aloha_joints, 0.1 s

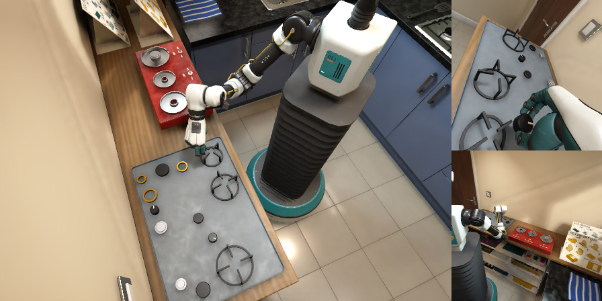R joints 20 27 112 44 -94 -14, 493 -284 1035, 0 0 -100, 86 51 0, 26, tips 16 28 124, 24 68 125, 6 68 125, -10 43 56, -22 42 51. Torso joints 442. Base. Camera 871 110 1975, -39 -29 -87, -59 81 0
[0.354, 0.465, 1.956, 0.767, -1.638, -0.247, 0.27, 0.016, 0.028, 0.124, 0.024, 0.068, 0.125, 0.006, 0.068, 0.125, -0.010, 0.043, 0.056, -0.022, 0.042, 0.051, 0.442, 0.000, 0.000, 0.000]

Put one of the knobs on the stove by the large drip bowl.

[0.356, 0.461, 1.957, 0.763, -1.641, -0.248, 0.11, 0.016, 0.043, 0.120, 0.023, 0.061, 0.123, 0.006, 0.060, 0.122, -0.010, 0.043, 0.056, -0.022, 0.042, 0.051, 0.442, -0.019, -0.033, -0.108]
